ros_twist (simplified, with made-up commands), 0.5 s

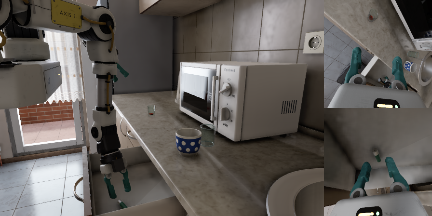R 309 -66 773, 15 -39 -91, 94 35 0, 34. L 383 330 1086, 57 0 -82, 45 -83 32, 72. Camera 245 -656 1178, 32 92 -24, 95 -33 -1

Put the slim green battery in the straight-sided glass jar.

right_twist: {linear: {x: 0.001, y: -0.015, z: -0.066}, angular: {x: -0.01, y: 0.00, z: 0.00}}
right_gripper: {position: 0.034}
left_twist: {linear: {x: 0.000, y: 0.000, z: 0.000}, angular: {x: 0.00, y: 0.00, z: 0.00}}
left_gripper: {position: 0.072}
